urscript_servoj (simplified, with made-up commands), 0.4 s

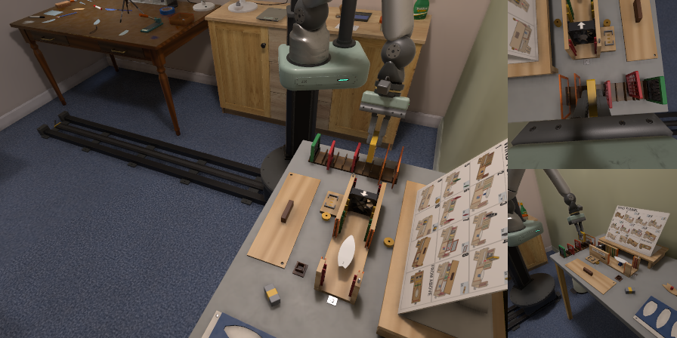R joints -39 31 -19 119 -29 17 74, 529 128 113, 37 -17 -91, -41 -91 0, 14. Torso joints 459. Base. Camera 1229 -146 671, -73 -6 -68, -2 100 -6
servoj([-0.6731, 0.5327, -0.3389, 2.0846, -0.4995, 0.2923, 1.2847])
rq_move(223)
set_torso([0.459])
set_base([0.000, 0.000, 0.0000])

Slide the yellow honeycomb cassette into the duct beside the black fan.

servoj([-0.4592, 0.4316, -0.1587, 2.0595, -0.4812, 0.3232, 0.9654])
rq_move(231)
